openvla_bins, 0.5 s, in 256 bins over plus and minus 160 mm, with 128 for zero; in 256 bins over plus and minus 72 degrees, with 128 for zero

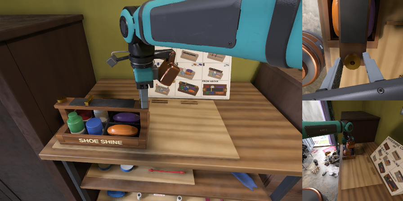R -25 -1 509, 1 83 55, -17 -54 82, 41. Camera 1245, -1 -83 -55

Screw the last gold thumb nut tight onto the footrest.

128 127 128 126 42 70 95
